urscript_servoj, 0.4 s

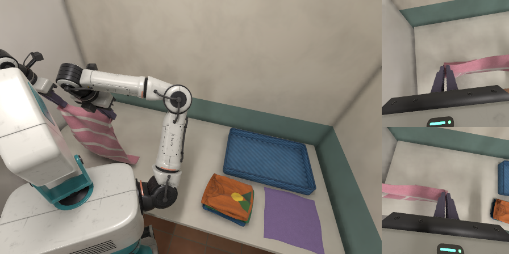R joints 150 21 -98 96 -59 105 103, 382 -112 369, 37 -24 -90, -55 -84 0, 4. L joints 133 28 -93 80 -65 88 23, 512 82 370, 37 -24 -90, -55 -83 0, 7. Torso joints 241. Base. Camera -267 -194 887, 67 -28 -69, -32 -94 7
servoj([2.6201, 0.3597, -1.7187, 1.6730, -1.0241, 1.8409, 1.8001]) # right
rq_move(246) # right
servoj([2.3126, 0.4853, -1.6183, 1.3881, -1.1340, 1.5443, 0.3960]) # left
rq_move(241) # left
set_torso([0.241])
set_base([0.000, 0.000, 0.0000])

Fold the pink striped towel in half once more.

servoj([2.5849, 0.3610, -1.6819, 1.7487, -0.9030, 1.7860, 1.9114]) # right
rq_move(255) # right
servoj([2.3048, 0.5485, -1.6334, 1.5025, -1.0856, 1.6284, 0.4355]) # left
rq_move(239) # left
